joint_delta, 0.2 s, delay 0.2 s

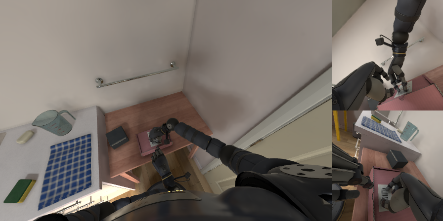R joints 24 18 -51 81 57 -56 -35, 432 7 79, -12 5 -99, 32 95 1, 13, tips 16 27 124, 15 66 125, 7 44 74, -10 40 66, -22 39 59. L joints 6 3 -87 68 -85 -102 119, 351 -9 126, 85 18 -50, -46 -22 -86, 12, tips 15 -28 125, 15 -67 125, 6 -44 74, -10 -41 66, -21 -39 60. Torso joints 905. Base. Head -10 52. Camera 123 -13 810, 61 -11 -79, -17 -98 0

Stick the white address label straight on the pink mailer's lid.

R498501499499500497501510t500488500i500507500m500500500r500500499l500500500 L500500500500500500499507t500509500i500492500m500500500l500500500 B500500500
